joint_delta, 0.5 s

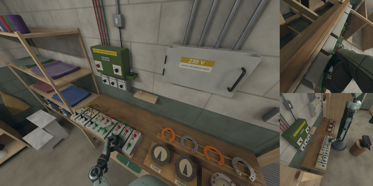R joints 15 -11 101 -87 -63 5, 383 -333 76, -42 -90 -10, 90 -42 5, 0, tips 22 43 129, 25 67 132, 8 54 76, -14 51 67. Torso joints 646. Base. Head -62 38. Camera 70 -76 839, 37 -70 -62, -88 -47 0

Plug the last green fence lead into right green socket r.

R500501487495501513500t504527482i506472478m500499501r500500500 B500500500
